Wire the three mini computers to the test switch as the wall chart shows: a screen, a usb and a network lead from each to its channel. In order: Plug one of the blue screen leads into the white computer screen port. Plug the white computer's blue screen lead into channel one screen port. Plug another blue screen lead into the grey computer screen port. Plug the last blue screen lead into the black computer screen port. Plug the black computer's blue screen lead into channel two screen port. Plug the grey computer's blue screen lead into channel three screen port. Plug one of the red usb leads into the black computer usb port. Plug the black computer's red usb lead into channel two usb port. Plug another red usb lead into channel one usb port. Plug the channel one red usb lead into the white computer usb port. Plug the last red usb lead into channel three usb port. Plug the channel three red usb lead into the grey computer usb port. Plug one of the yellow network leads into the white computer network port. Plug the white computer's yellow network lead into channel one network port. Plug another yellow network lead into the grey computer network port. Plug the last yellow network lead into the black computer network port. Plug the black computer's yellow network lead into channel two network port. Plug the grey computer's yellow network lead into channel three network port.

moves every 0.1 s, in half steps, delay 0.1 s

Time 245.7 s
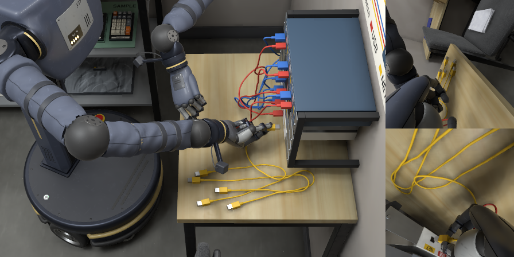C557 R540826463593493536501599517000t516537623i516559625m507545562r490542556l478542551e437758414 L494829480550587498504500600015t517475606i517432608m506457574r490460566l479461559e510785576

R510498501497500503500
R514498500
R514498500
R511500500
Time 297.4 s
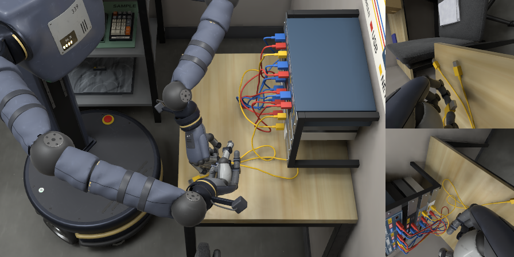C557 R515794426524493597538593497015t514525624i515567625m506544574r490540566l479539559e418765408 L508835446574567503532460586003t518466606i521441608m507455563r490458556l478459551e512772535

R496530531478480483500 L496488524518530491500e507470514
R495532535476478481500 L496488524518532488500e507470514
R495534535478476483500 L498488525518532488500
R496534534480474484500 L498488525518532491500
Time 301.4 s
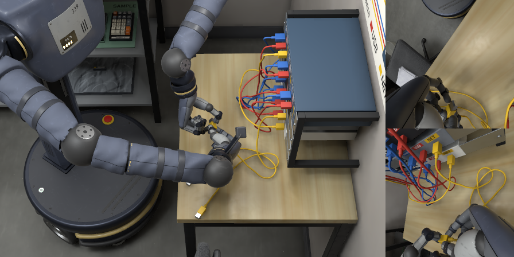C557 R505824461456527585572567516000t515538623i516559625m507544567r491540559l479539553e431775420 L503824463578551464559420513016t518474607i519432608m507456568r490458560l478460554e515752546

L460474516502498501500t499500499i498500499m500501505r500501503l500500503
L465478515r500500502l500500502
Rm500501498r499501498l500501499 L478484511m500500502r500500502
L489492505r500500502
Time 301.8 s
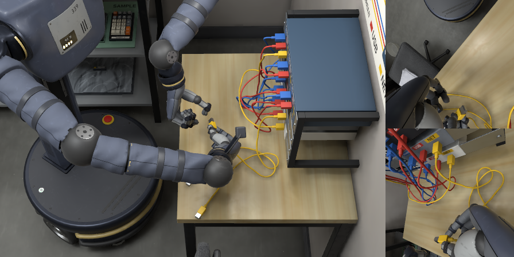C557 R505824461456527585572567516000t515538623i516559625m507544564r490541557l479541552e431775420 L496819466578552465559420513015t517475607i517432607m507457573r490459564l478460558e514749545

Lr500500502l501500501
hold
Lr500501501
Ll500501501
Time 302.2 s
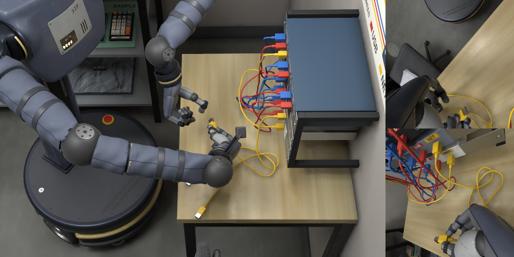C557 R505824461456527585572567516000t515538623i516559625m507545563r490542557l478541551e431775420 L496819466578552465559420513015t517475607i517432607m507456574r490460566l479461559e514749545

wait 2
R502496497504506501500 L500502500497494501500
R503494492508512503500 L497502501493488503500
R506490487513522506500 L497504501488480507500
R508486484519528508500 L497506501484472509500
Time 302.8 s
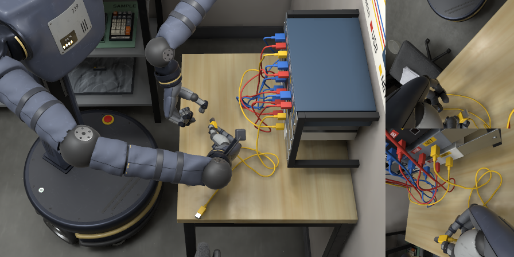C557 R506823460461523589572568514000t515538623i516559625m507545563r490542557l478541551e429776418 L496819467579552468559422519015t517475607i517432607m507456574r490460566l478461560e514750545

R510484482522532507500 L497506501483468508500
R508484484522532507500 L497506501483468508500
R508484484522532507500 L496506502482468509500e503512502
R508484484520534509500 L498506503482468509500
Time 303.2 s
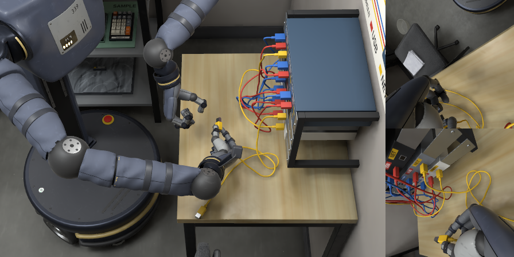C557 R509818456485505599571570507000t515538623i516559625m507545563r490542556l478541551e421779411 L495821467582555482556431545015t517475607i517432607m507456574r490460566l478461560e515754545

R508484484519532511500 L498506503482470509500
R508484484519532511500e465496476 L499506502483470508500
R509482487518532512500 L499506502483468508500
R509482487517532514500 L499506502482468509500
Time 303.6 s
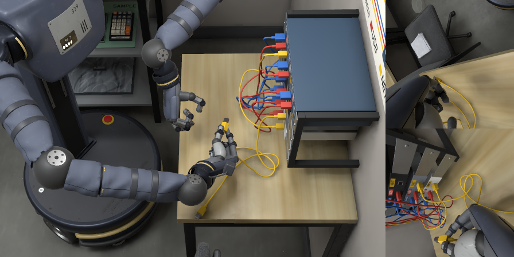C557 R512814453509491599565576501000t515538623i516559625m507545563r490542556l478541551e414778406 L495823468581558494547442566015t517475607i517432607m507456574r490460566l478461560e515758545

R509482487516530516500 L499506502480468508500
R509482487515530517500 L499506502481468506500
R509482487515528520500 L499506502483468508500
R509482487514528522500 L499506502482468509500
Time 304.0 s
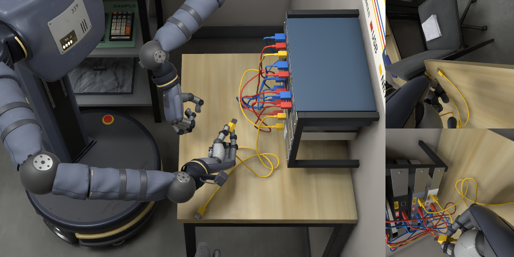C557 R515810450530483594556583497000t515538623i516559625m507545563r490542556l478541551e408775403 L495824469578562503534453581015t517475607i517432607m507456574r490460566l478461560e516763545

R509482487513528523500 L499504502482468509500
R511478488513528523500 L499506504483470508500
R511480488514528526500 L499506504483470508500
R509480487514526526500 L501506503482468509500e499514497
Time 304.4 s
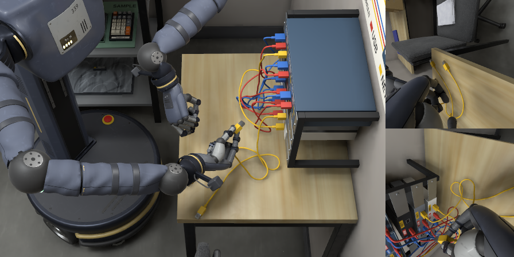C557 R518806447552481583540591496000t515538623i516559625m507545563r490542556l478541551e406767401 L494825470572569512516466593015t517475607i517432607m507456574r490460566l478461560e516768545

R513480487512526525500e507440507 L501506503482468509500
R520482492513528523500e517440514 L501504503483468508500
R533486498514530522500 L501504503483468508500
R545490502513530521500 L501506503483468508500
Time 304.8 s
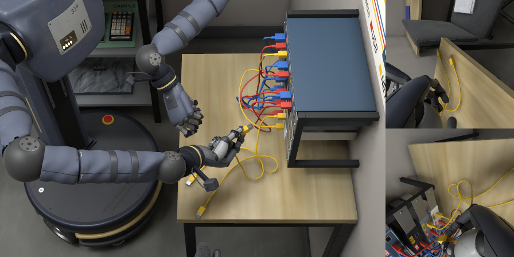C557 R522803444571484569522597500000t515538623i516559625m507545563r490542556l478541551e409755404 L494827470563575519495480598015t517475607i517432607m507456574r490460566l478461560e516771544

R557494505512530518500 L501506503482470509500
R564496512513530516500 L499506504482470509500
R554498527513528513500 L501506506483468508500
R539498546511524512500 L499506504483468508500
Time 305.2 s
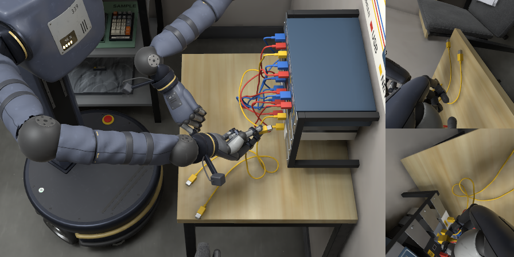C557 R535802445586488550510599506000t515538623i516559625m507545563r490542556l478541551e420748413 L494828471553582522473492596015t517475607i517432607m507456574r490460566l478461560e515777544

R522500561508520510500 L501504503486474507500
R509498572506516509500 L499502502489480505500
R504498565505512506500 L499502502493488503500
R502498550502508504500
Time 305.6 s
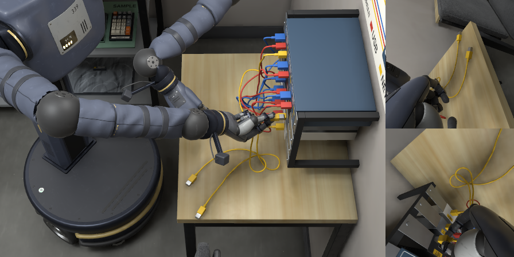C557 R540801458593492537504599511000t515538623i516559625m507545563r490542556l478541551e427741422 L494829472545587522456500590015t517475607i517432607m507456574r490460566l478461560e515780544

R502500526501506503500 L500500500
R500500510502502501500
R499500502
hold
